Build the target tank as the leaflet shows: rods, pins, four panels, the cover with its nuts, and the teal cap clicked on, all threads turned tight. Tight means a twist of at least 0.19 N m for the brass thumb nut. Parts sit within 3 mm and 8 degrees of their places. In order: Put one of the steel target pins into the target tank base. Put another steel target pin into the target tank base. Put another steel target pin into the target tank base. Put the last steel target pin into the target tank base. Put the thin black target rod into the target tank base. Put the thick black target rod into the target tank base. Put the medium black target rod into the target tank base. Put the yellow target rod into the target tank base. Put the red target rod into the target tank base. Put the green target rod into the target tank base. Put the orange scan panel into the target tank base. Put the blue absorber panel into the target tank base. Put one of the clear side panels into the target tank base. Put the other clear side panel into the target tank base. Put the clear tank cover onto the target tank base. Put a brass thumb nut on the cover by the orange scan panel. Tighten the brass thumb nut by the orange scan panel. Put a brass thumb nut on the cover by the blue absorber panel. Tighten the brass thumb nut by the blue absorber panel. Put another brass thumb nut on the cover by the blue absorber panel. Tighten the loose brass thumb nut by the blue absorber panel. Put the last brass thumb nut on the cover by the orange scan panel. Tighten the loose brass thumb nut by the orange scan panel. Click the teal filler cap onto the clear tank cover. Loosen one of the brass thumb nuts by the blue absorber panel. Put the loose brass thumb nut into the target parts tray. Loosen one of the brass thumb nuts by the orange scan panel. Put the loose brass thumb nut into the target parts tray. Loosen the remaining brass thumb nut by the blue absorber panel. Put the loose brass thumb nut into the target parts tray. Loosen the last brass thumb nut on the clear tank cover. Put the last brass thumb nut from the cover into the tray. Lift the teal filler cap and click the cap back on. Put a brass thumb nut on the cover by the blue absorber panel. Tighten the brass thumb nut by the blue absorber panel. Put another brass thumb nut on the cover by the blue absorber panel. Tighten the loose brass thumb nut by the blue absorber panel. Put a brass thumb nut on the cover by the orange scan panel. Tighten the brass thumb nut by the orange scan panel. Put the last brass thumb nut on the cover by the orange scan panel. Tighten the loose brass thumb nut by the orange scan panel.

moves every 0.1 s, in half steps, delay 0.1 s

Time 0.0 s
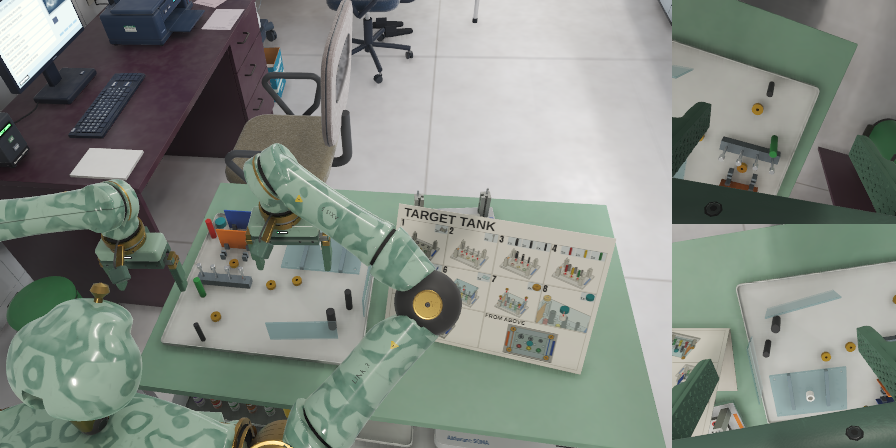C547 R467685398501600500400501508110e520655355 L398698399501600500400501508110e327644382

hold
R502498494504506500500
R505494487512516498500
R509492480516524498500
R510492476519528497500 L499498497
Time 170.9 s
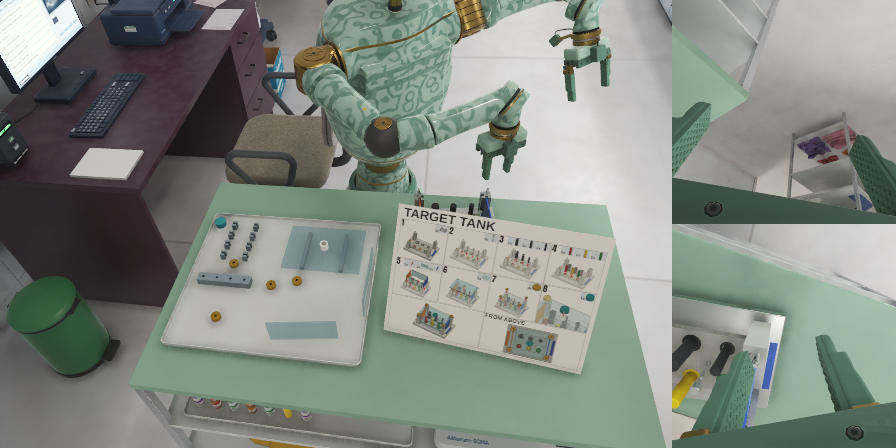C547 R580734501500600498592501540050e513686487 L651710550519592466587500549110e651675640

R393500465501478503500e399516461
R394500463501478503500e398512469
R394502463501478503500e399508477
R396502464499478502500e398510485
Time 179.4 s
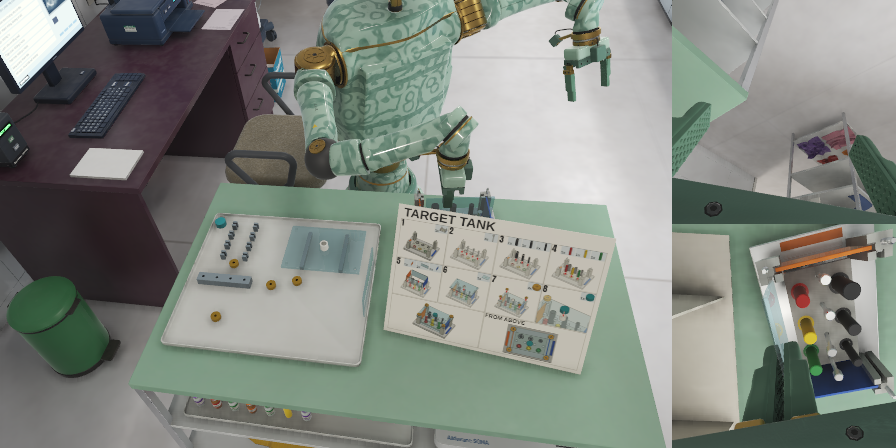C547 R547726468498600500502500600003e479690476 L651710550519592466587500549110e651675640

hold
hold
hold
R496506500
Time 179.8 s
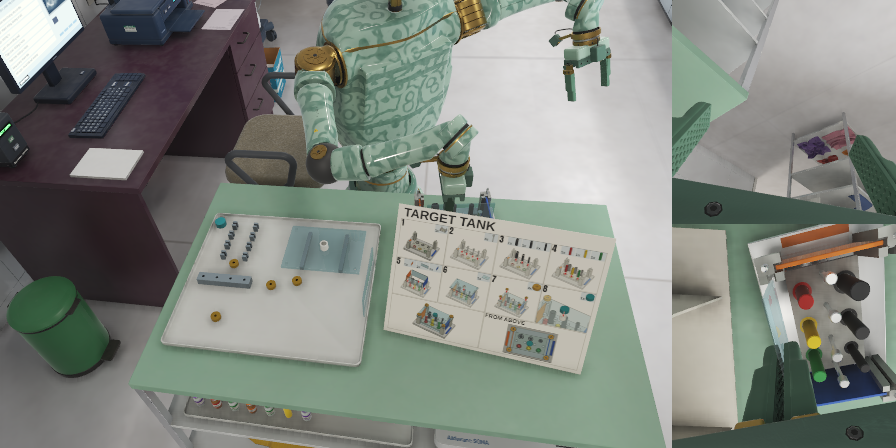C547 R548730468498600500502501600003e479693477 L651710550519592466587500549110e651675640

R496510500
R498512499
R498510499
R499510502
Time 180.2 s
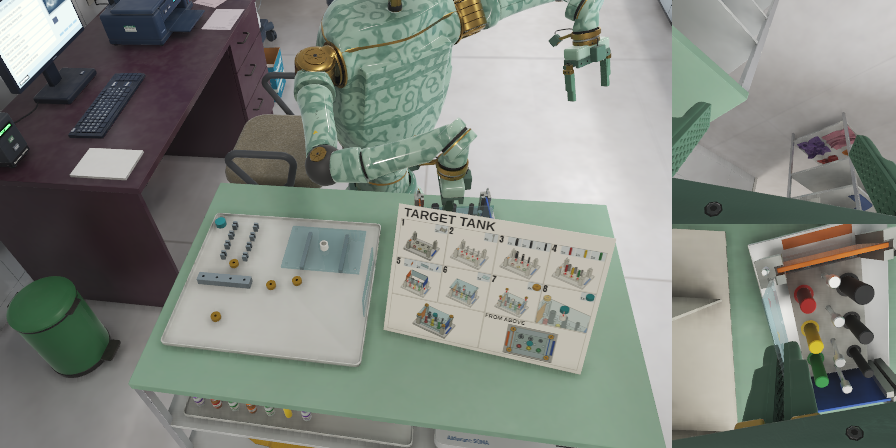C547 R547732468498600500502500600003e478695477 L651710550519592466587500549110e651675640

R499508502
R500504500
hold
hold
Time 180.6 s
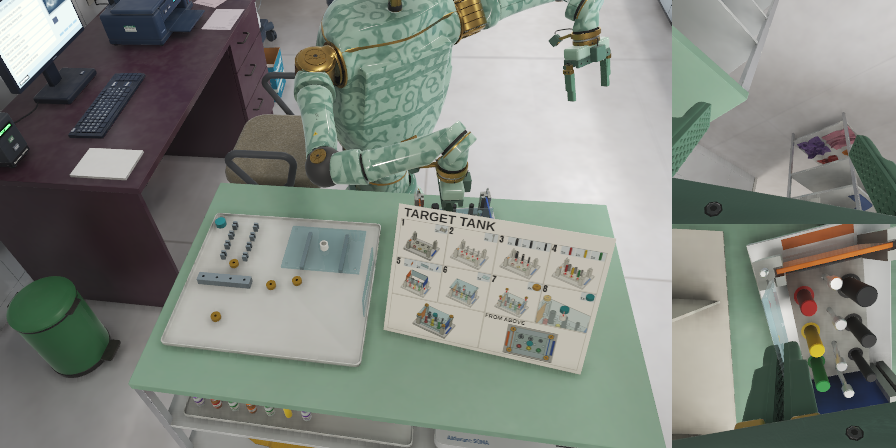C547 R547734468498600500502500600003e478696477 L651710550519592466587500549110e651675640

R500514500
R498530499
R498544499e498540510
R498550499e499544513
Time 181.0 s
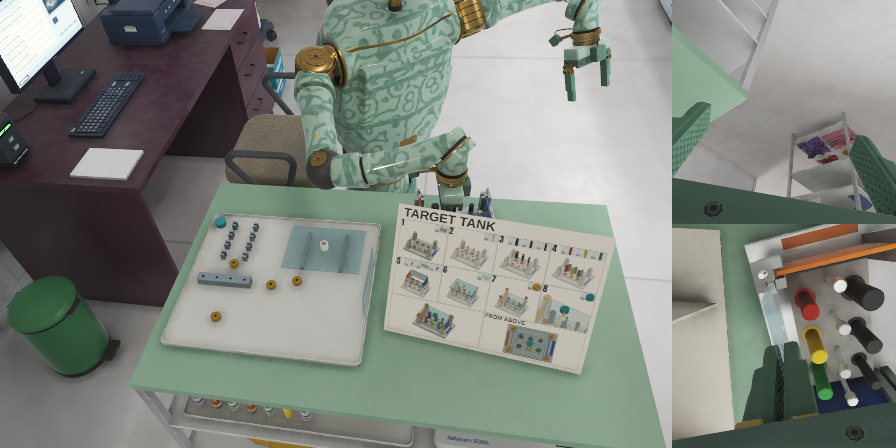C547 R547738468498600500502500600003e478699478 L651710550519592466587500549110e651675640

R498550499e499540513
R498540499
R498528499
R498516499500502500510
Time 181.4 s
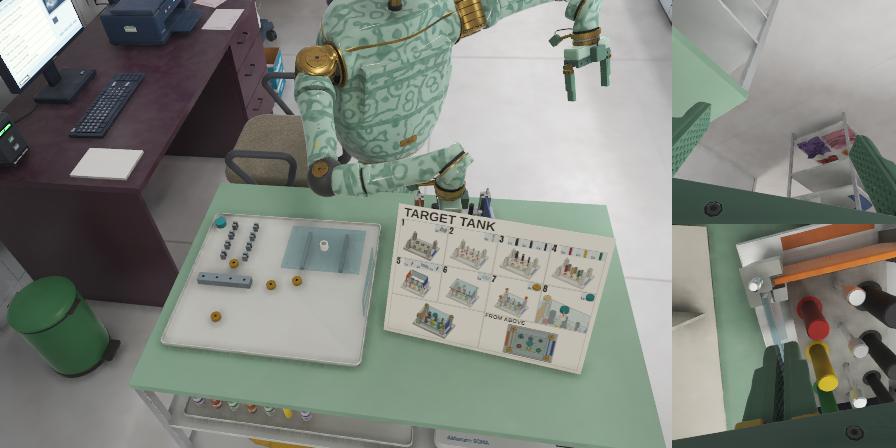C547 R547748468498600500502500600003e478707480 L651710550519592466587500549110e651675640

hold
R500498500
R499484502
R499468502
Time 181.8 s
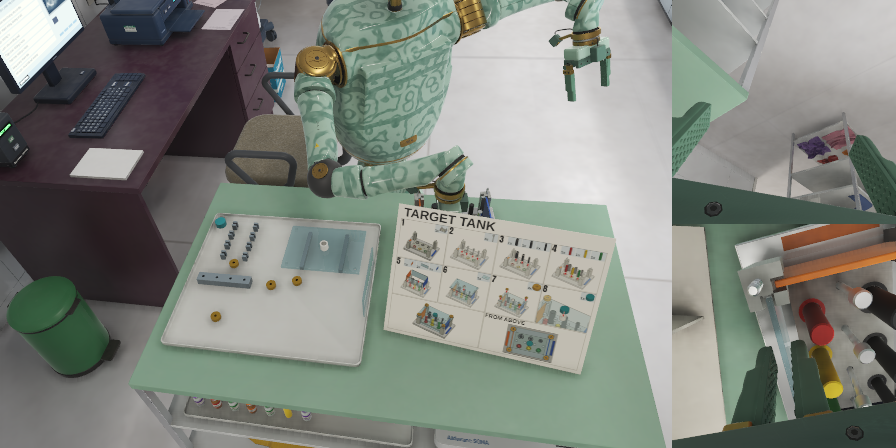C547 R547749468498600500503500600013e478708481 L651710550519592466587500549110e651675640

R497452501
R495442502500502500537
R484448506500514500500
R471464507500526500500
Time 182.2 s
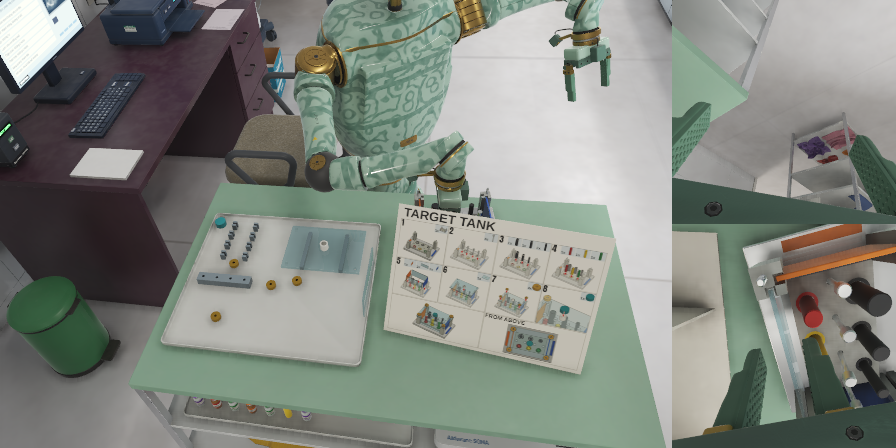C547 R546738468499600499505501600045e477701478 L651710550519592466587500549110e651675640

R461482510502534501500
R456494512502536501500e455490498
R454498511500536500500e452496501
R454498511500536500500
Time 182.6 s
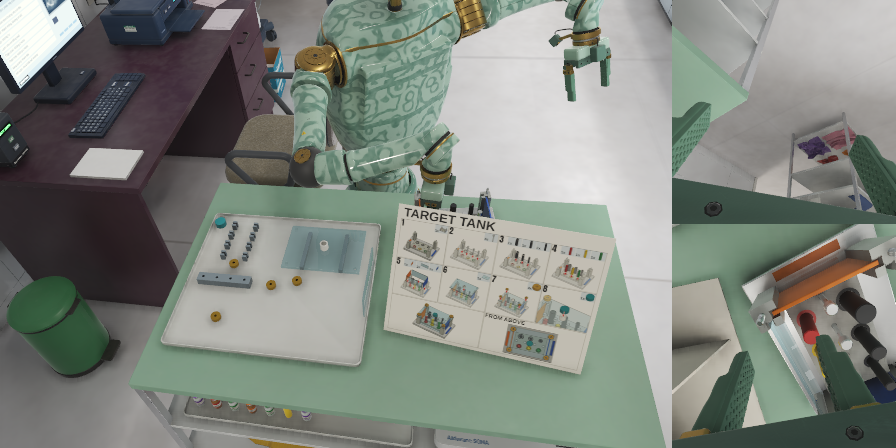C547 R538735470499600500529501596050e469696477 L651710550519592466587500549110e651675640

R454498511502536501500
R452500510503536499500
R452500510503536499500
R452500510502536501500
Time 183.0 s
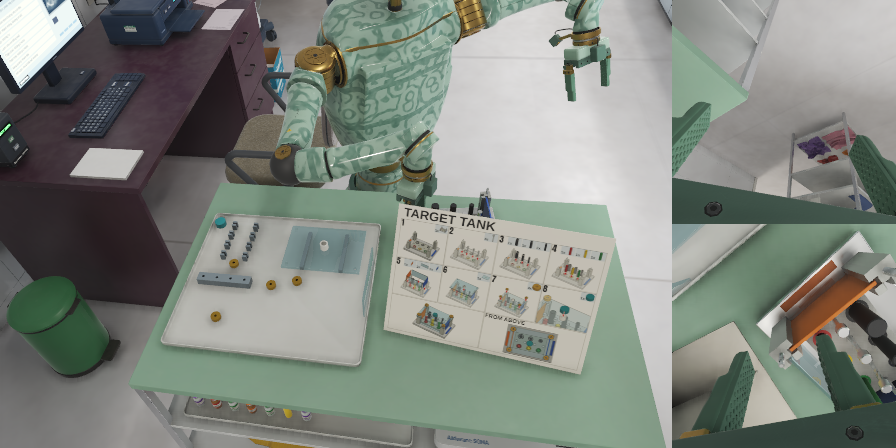C547 R528735472500600500554500584050e458693478 L651710550519592466587500549110e651675640

R455500509500536500500
R454500506500536500500
R453498504502536501500
R452498499502534501500
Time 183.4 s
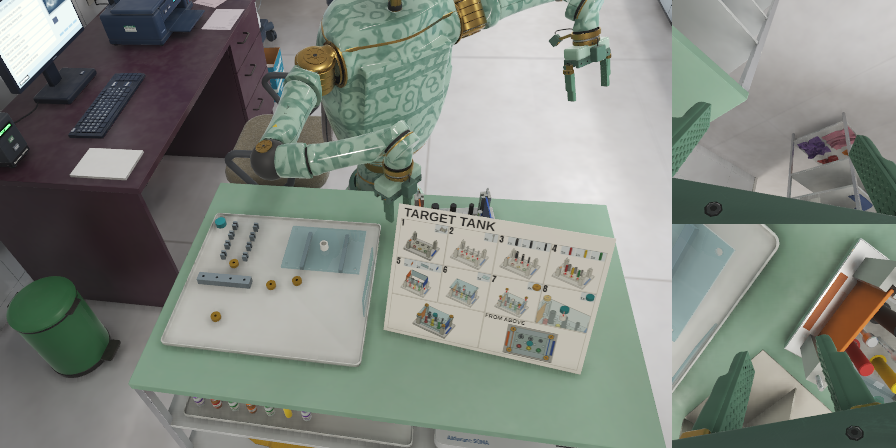C547 R518735474500600500575500566050e448691480 L651710550519592466587500549110e651675640

R453500493500536500500
R455500487500536500500
R457498484500536500500
R458498480500536500500
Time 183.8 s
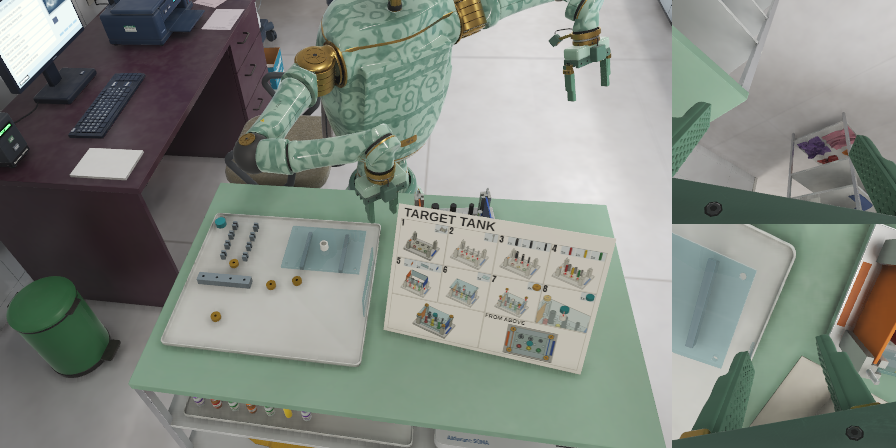C547 R508735472500600500590500543050e438689484 L651710550519592466587500549110e651675640

R461500475500534500500
R463500469500534500500
R467500466500536500500
R470498463500536500500
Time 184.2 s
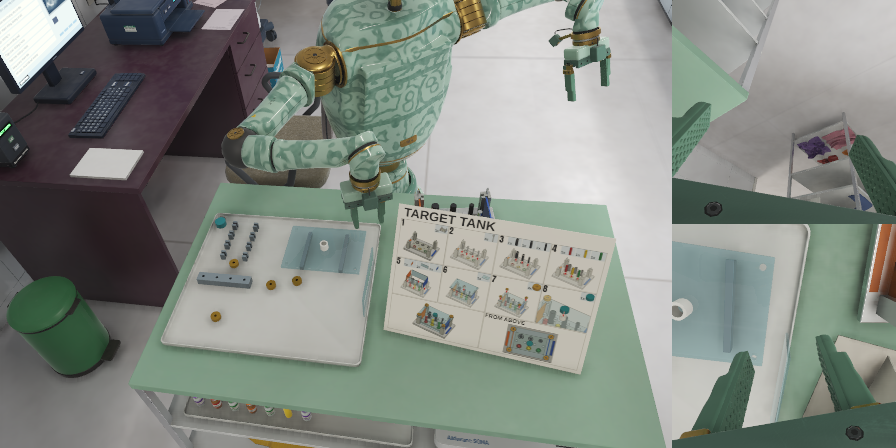C547 R499735466500600500598500518050e431687487 L651710550519592466587500549110e651675640

R475500461500536500500
R480504461500536500500
R492514462500530500500
R505522463500522500500
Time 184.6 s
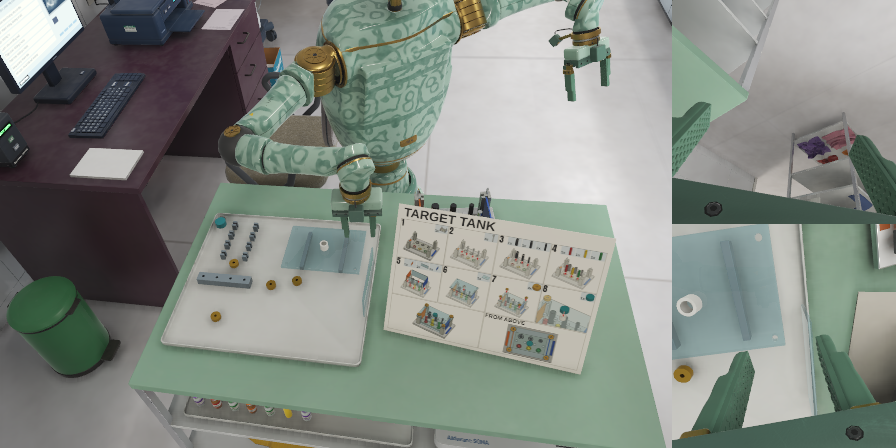C547 R495736458500600500600500491050e429686489 L651710550519592466587500549110e651675640

R514526467500512500500
R518526473
R518524479498500499500
R514520482
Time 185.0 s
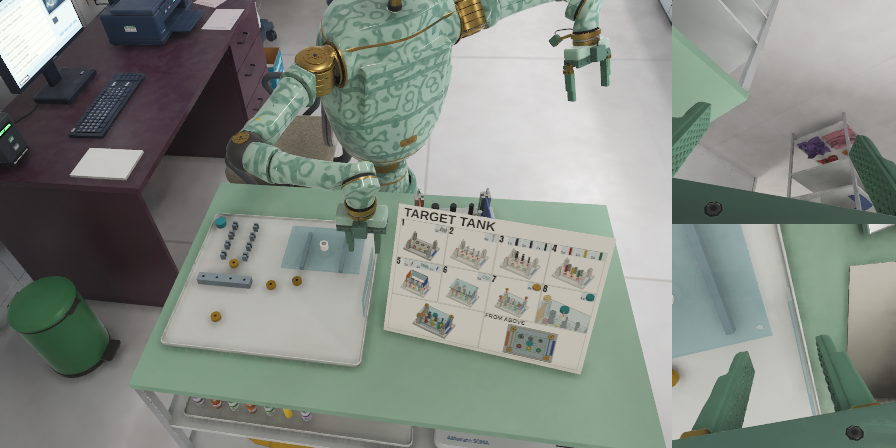C547 R498742451500600501599500484050e434689486 L651710550519592466587500549110e651675640

R508510491
hold
hold
hold
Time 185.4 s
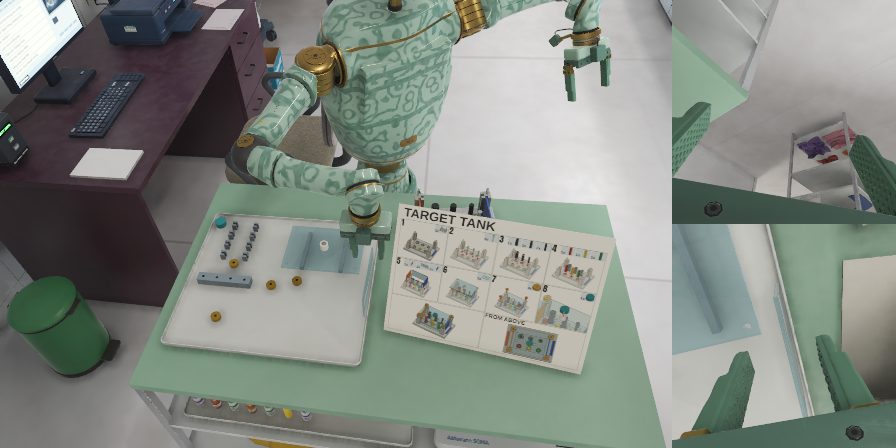C547 R499744449500600500599500484050e436690485 L651710550519592466587500549110e651675640

R499512491499500502472e507514499
R500524485501502503500
R501534487501502503500
R500534496
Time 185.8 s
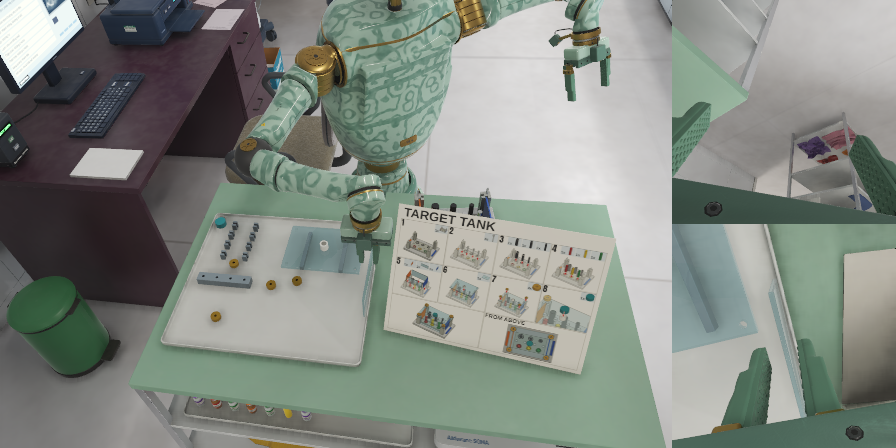C547 R499747447499600501598501483022e438692485 L651710550519592466587500549110e651675640

R500528500
R500518500
R500508500
hold
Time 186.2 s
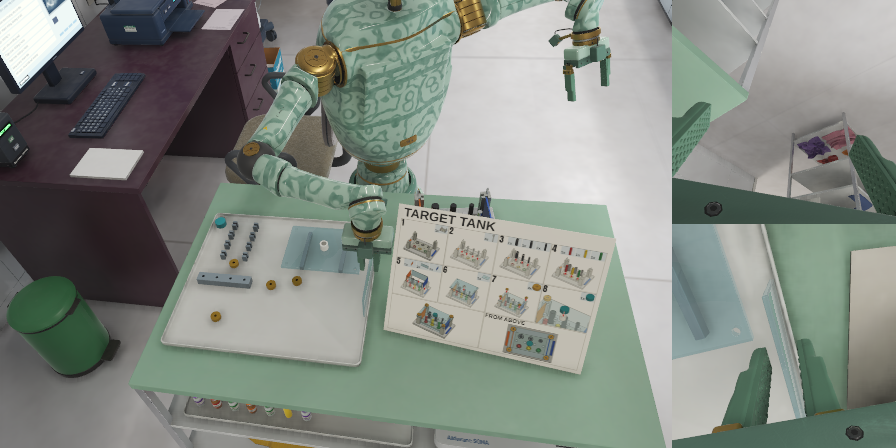C547 R499753447498600500598502483022e439695485 L651710550519592466587500549110e651675640

hold
R499498502500500500478
hold
hold
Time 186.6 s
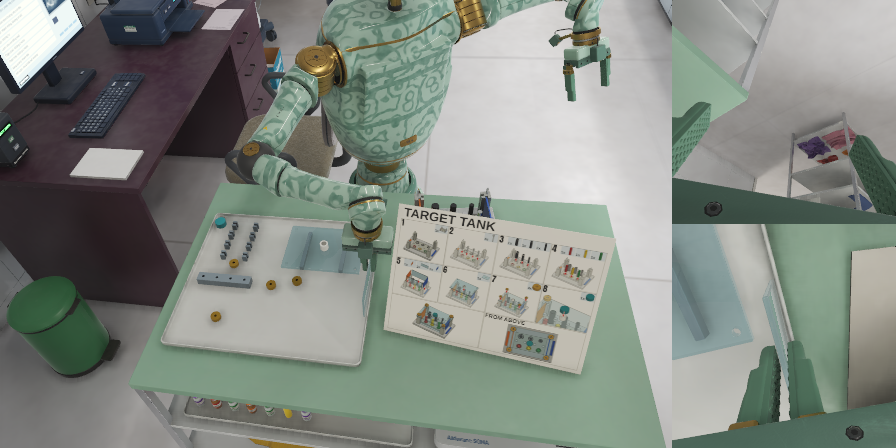C547 R499753447499600500598502483003e438695485 L651710550519592466587500549110e651675640

hold
R498496499
R498484499
R499466502
R493444510
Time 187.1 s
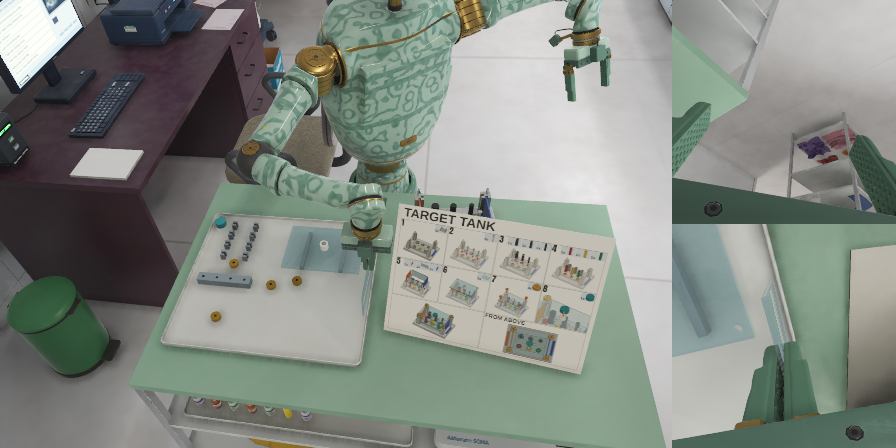C547 R499751447498600501598502483003e438695485 L651710550519592466587500549110e651675640

R488428519500496500500
R484424522500484500500
R484428522500470500500
R483430523500464500500
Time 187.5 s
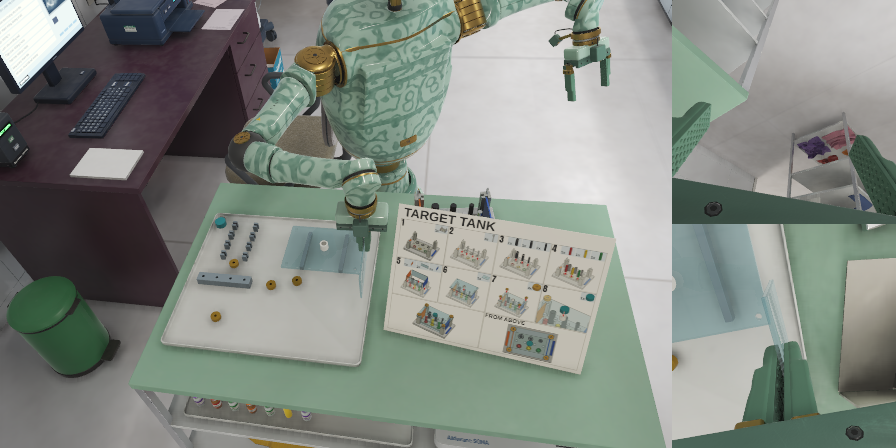C547 R497736450499600500600501491003e435689485 L651710550519592466587500549110e651675640

R484430528501462503500
R485442541501462503500
R489458556502460501500
R495476568502460501500
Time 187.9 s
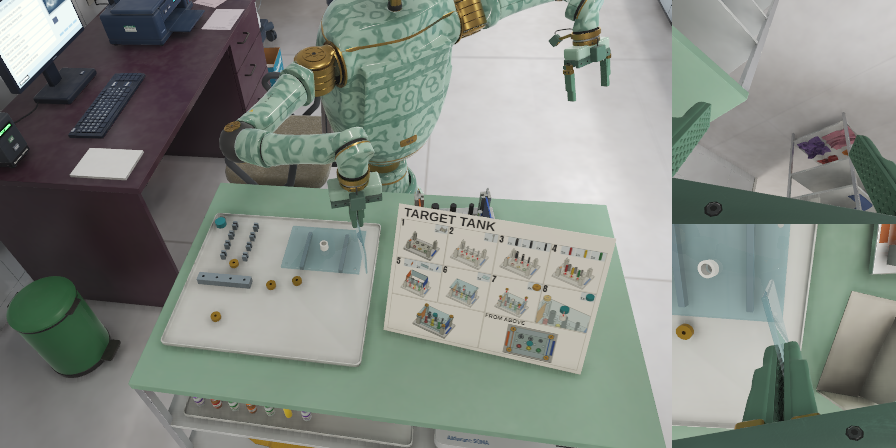C547 R494723457499600499598501519003e431683487 L651710550519592466587500549110e651675640

R501490574500462500500
R509498576500462500500
R516502574502462501500
R527502570502462501500
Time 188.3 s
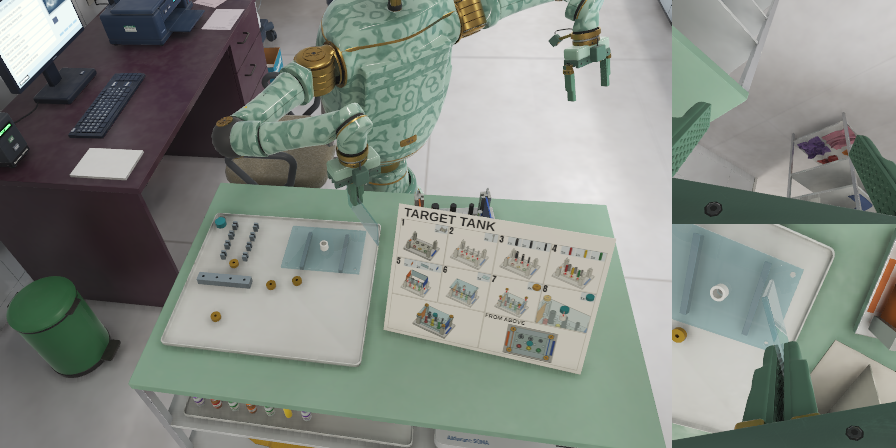C547 R495721473499600499589501546003e426681490 L651710550519592466587500549110e651675640

R537500566502462501500
R547500559502462501500
R555500550502462501500
R563498540500462500500
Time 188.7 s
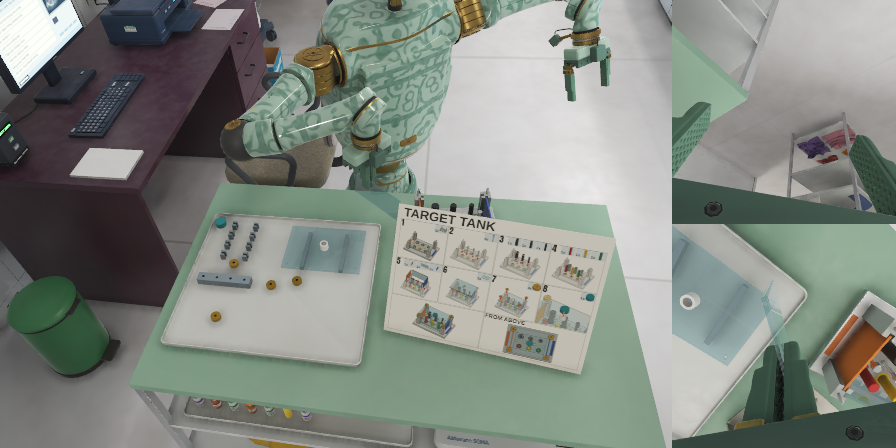C547 R503721486498600500572501569003e432681487 L651710550519592466587500549110e651675640

R569498532501462498500
R571500522501462498500e582514470
R573500514500462500500
R574498510500462500500
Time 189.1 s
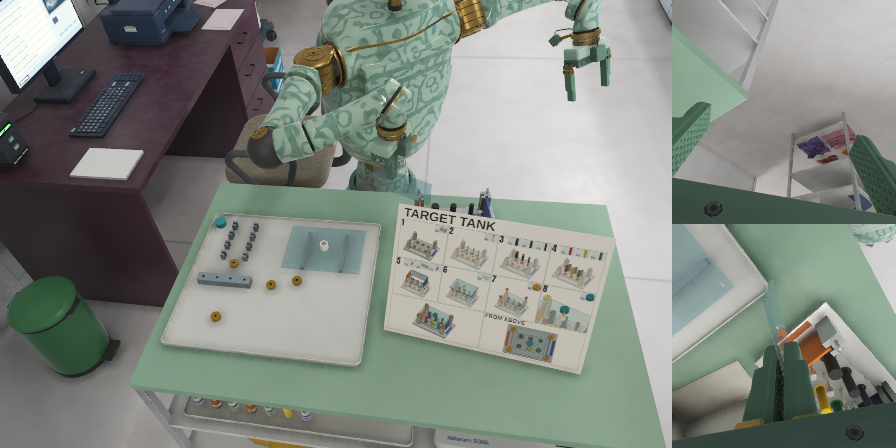C547 R518721492498600500550501587003e448682480 L651710550519592466587500549110e651675640

R574498510501464498500
R574498510501464498500
R574498510499464497500e580516495
R571500511499464497500e574514499
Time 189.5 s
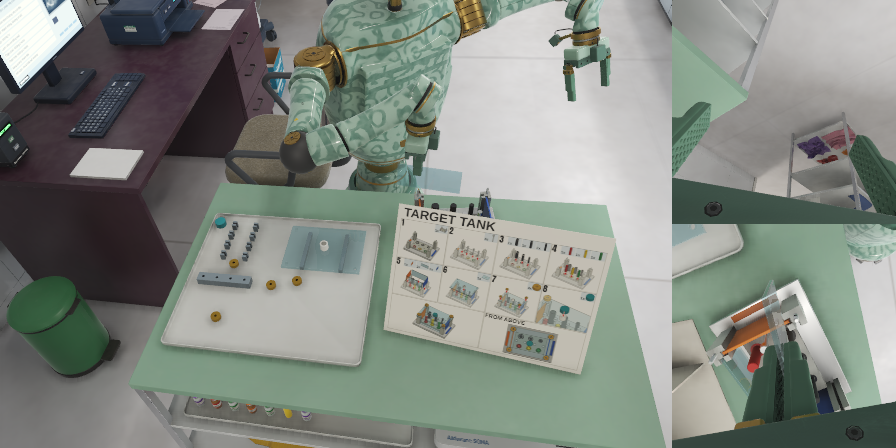C547 R534721494498600500524500597003e466684476 L651710550519592466587500549110e651675640

R566504509498466499500e565504501
R551518507498476499500e549512503
R535534504501488498500
R517540501501496498500
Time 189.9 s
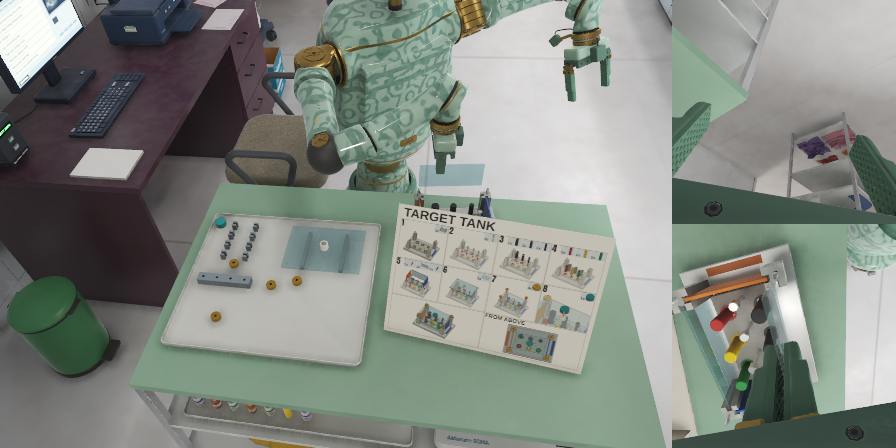C547 R547724496498600499503501600003e480686476 L651710550519592466587500549110e651675640

R503536497
R498520499
R497506501
hold
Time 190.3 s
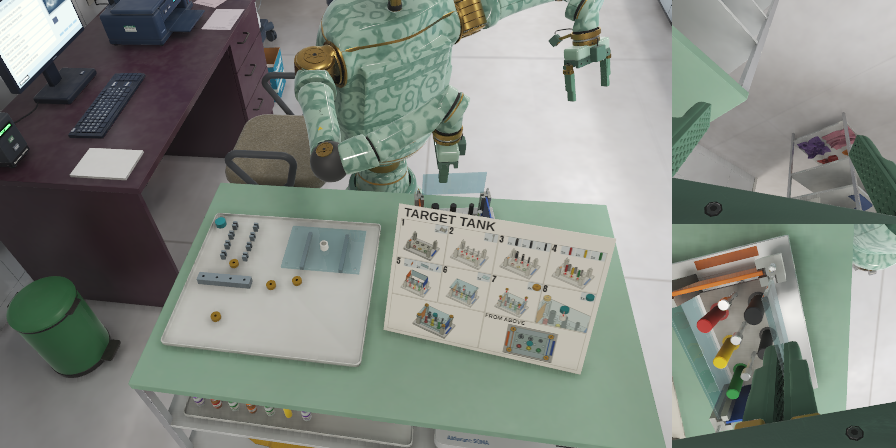C547 R549730495499600500502500600003e482692477 L651710550519592466587500549110e651675640

hold
R500504500
R500510500
R499512502
R499510502
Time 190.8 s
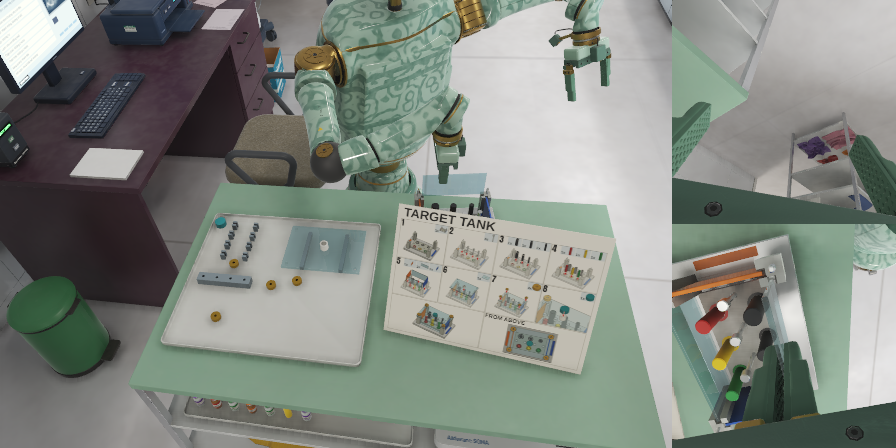C547 R549731495499600500502500600003e481693477 L651710550519592466587500549110e651675640

R500510500
R500508500
R500504500
hold
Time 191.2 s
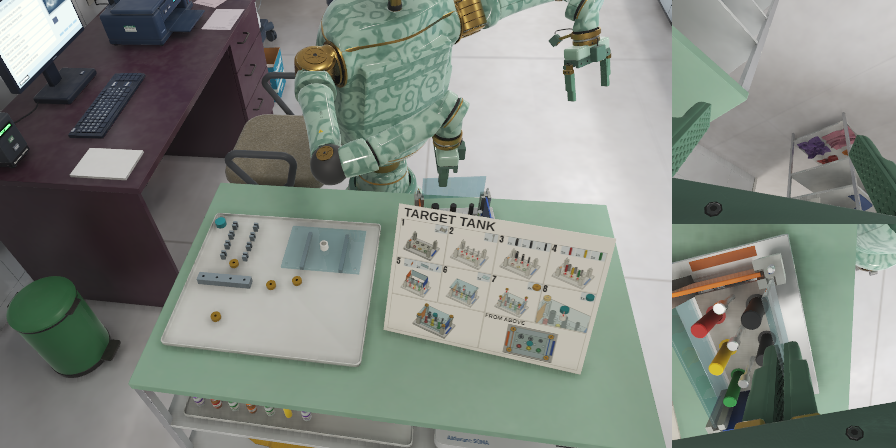C547 R549733495499600500502500600003e481695477 L651710550519592466587500549110e651675640

hold
R497514501
R498530499
R498544499e498544510
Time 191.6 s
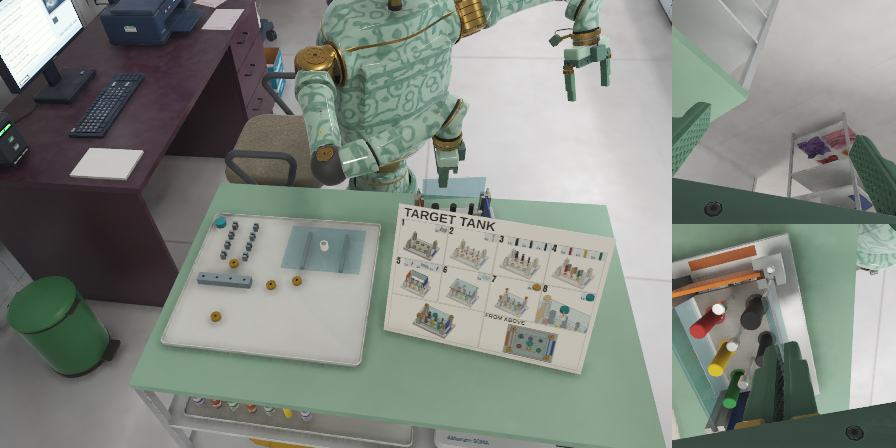C547 R549735495499600500502500600003e481696478 L651710550519592466587500549110e651675640

R500552500e496552514
R500548500e495546513
R498540499
R498528499
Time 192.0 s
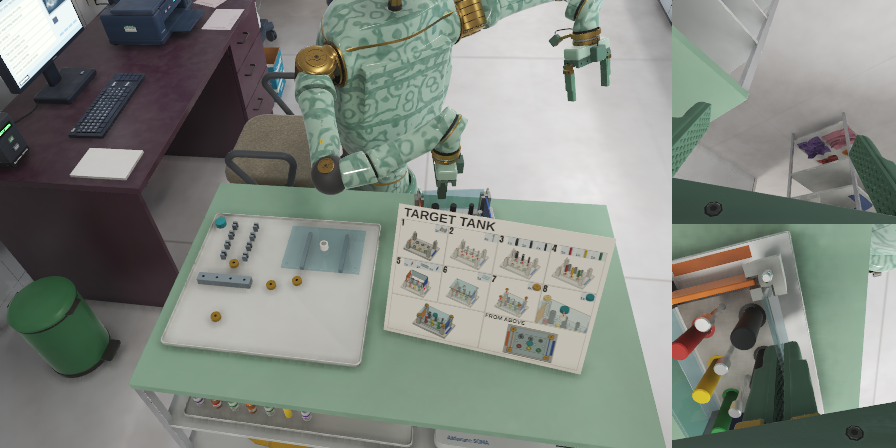C547 R549745496499600500502500600003e480706480 L651710550519592466587500549110e651675640

R498516499500500500510
hold
hold
R500500500
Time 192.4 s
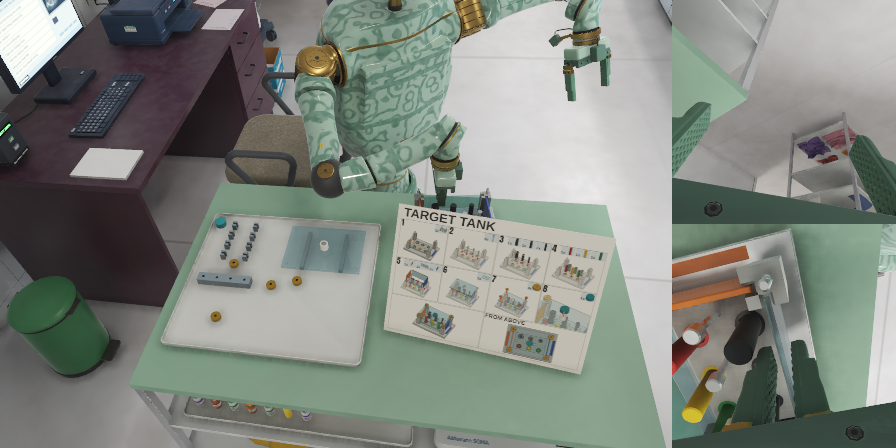C547 R548749495499600500502500600013e480709481 L651710550519592466587500549110e651675640

R500496500
R499484502
R499468502500500500523
R497448501
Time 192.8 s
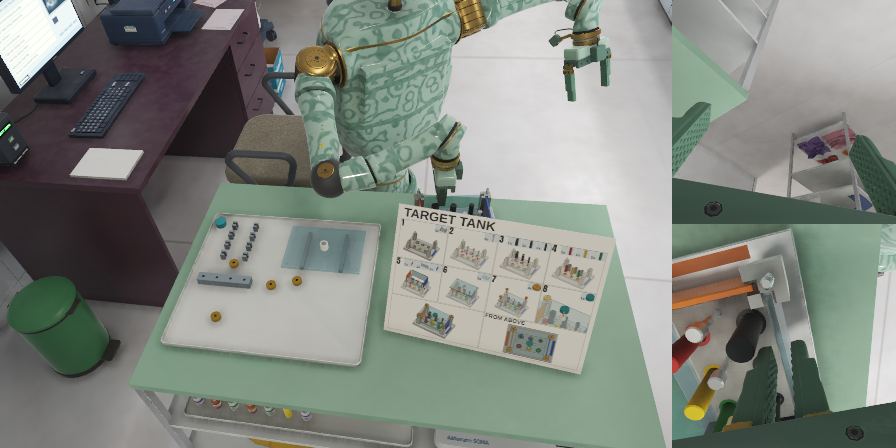C547 R548748495499600500502500600013e480708481 L651710550519592466587500549110e651675640

R492438499
R473450493500498500500e479464489
R452468486500496500500e455484494
R429484478500494500500
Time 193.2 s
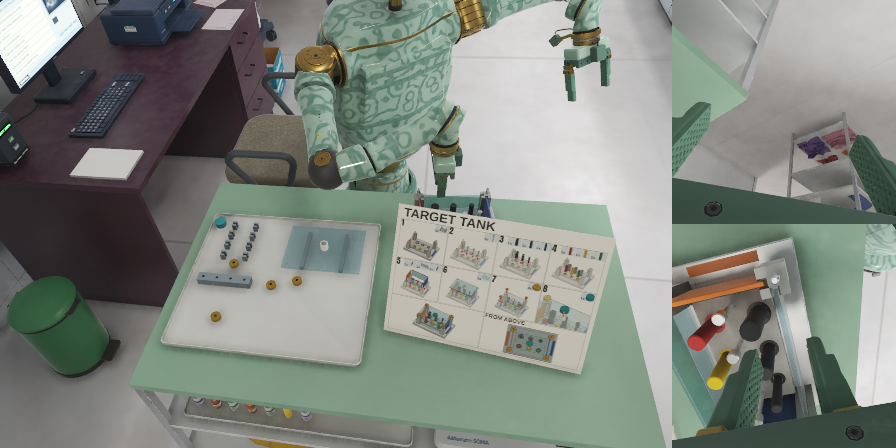C547 R546737495499600499502501600036e478699478 L651710550519592466587500549110e651675640

R411494473500492500500
R402500469500492500500
R399502468500492500500e396506521
R398502469499492502500e394506529
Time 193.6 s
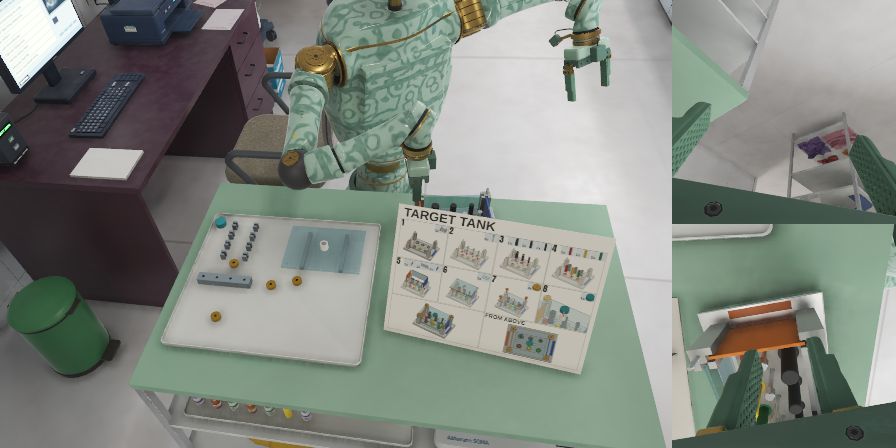C547 R528735489500600500496500600036e459698479 L651710550519592466587500549110e651675640

R396502469499492502500e396500536
R397500467500492500500e399494544
R397500467500492500500e402490552
R397500467499492502500
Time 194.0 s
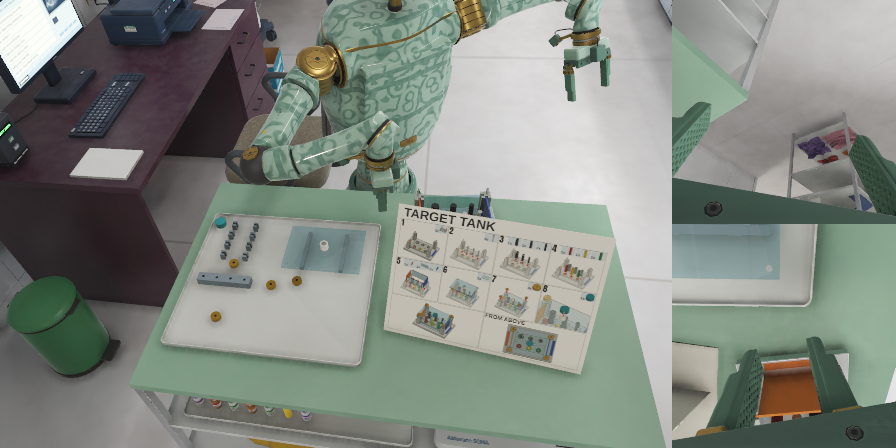C547 R507735482500600500490500600036e436698486 L651710550519592466587501549110e651675640

R396500469499490502500
R400500468499492502500
R406504471499492502500
R424522474500492500500
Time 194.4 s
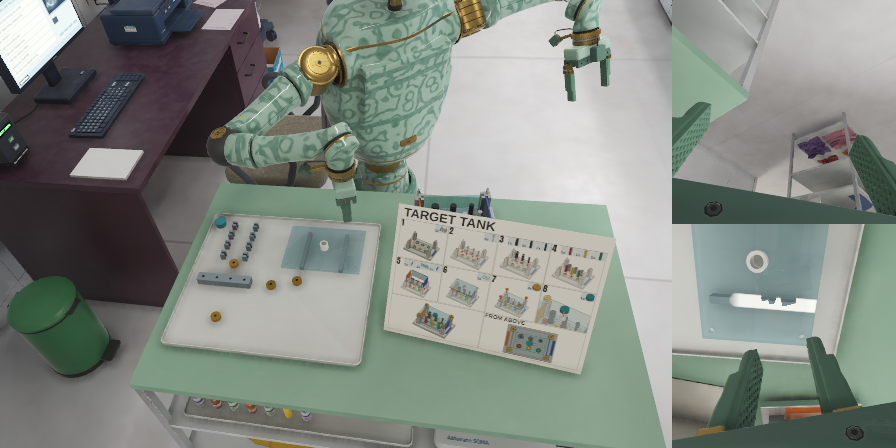C547 R485735475500600500484500599036e417692499 L651710550519592466587500549110e651675640

R441542479498494499500
R464554487498494499500
R484556496
R496548498499498502500
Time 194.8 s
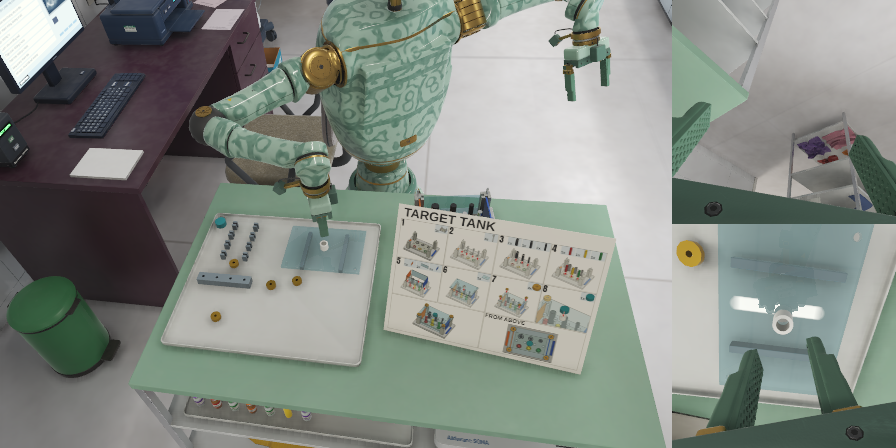C547 R471743471500600500479500598036e409684508 L651710550519592466587500549110e651675640

R500536500499498502500
R500518500
hold
R499500502
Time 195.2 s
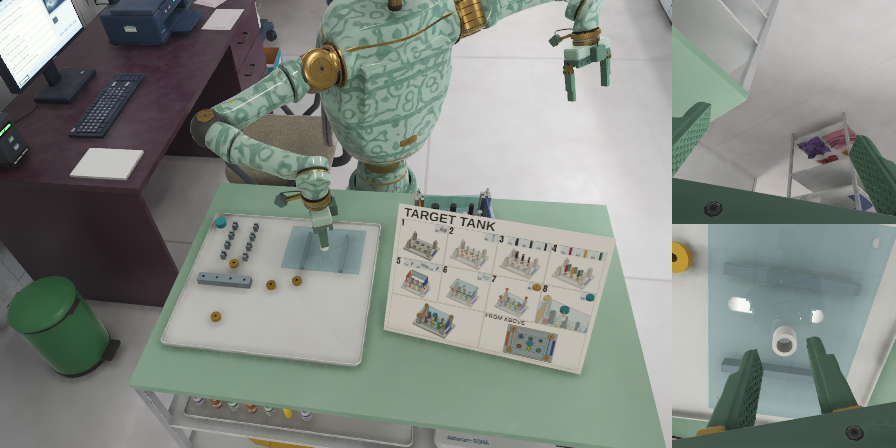C547 R471751471500600500478500597036e409686507 L651710550519592466587500549110e651675640

hold
hold
R502512501
R502524501501498498500
